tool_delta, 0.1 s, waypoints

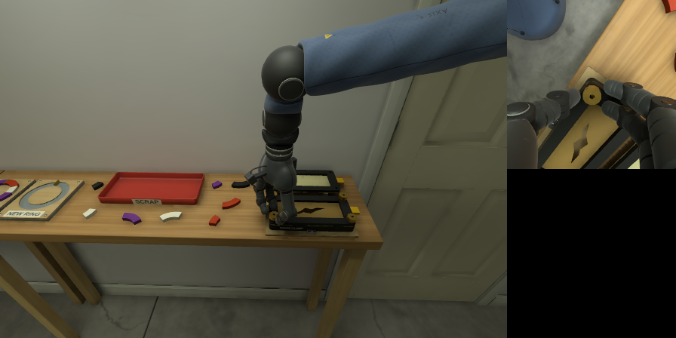R 54 464 459, -1 100 0, -49 0 87, 28, tips 0 -26 177, 15 25 178, -15 25 178. Base. Head 2 35. Camera 1413, 0 58 82, 100 0 0

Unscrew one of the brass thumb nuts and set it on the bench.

R501500500500500499498t500503500i500497500m500497500 B500500500 E495504
